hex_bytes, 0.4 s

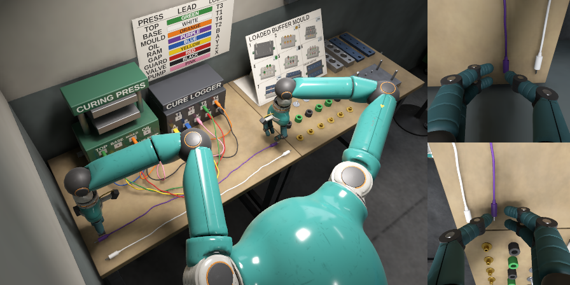R 273 963 815, 2 100 0, -58 1 82, 17, tips 0 -18 145, 12 16 146, -12 16 146. L -303 962 434, -1 100 -3, 50 -3 -87, 17, tips 0 18 145, 12 -16 147, -12 -16 147. Base. Camera 1025, 4 78 62, 100 -5 0

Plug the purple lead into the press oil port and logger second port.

7AC7888AB7FA8008F5DDE8008008008008008008008008007BF87B8BF80980D715DE7800800800800800800800800800800800800
